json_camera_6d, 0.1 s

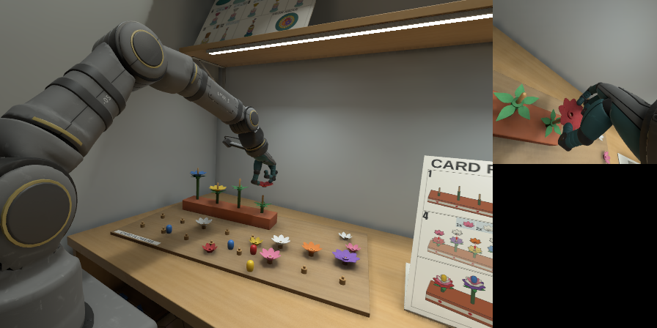R 54 63 765, -5 99 16, 74 -7 67, 25, tips 14 13 91, 13 66 92, 5 37 58. Base. Camera 314, 5 -99 -16
{"arm": {"position": [0.054, 0.063, 0.765], "rotation": [-0.668, -0.148, 0.729, 0.742, -0.068, 0.667], "gripper": 0.025, "thumb": [0.014, 0.013, 0.091], "index": [0.013, 0.066, 0.092], "middle": [0.005, 0.037, 0.058]}, "base": [0.000, 0.000, 0.000]}

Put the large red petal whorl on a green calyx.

{"arm": {"position": [0.052, 0.067, 0.765], "rotation": [-0.672, -0.156, 0.724, 0.739, -0.073, 0.670], "gripper": 0.021, "thumb": [0.013, 0.015, 0.090], "index": [0.013, 0.063, 0.091], "middle": [0.005, 0.037, 0.058]}, "base": [0.000, 0.000, 0.000]}
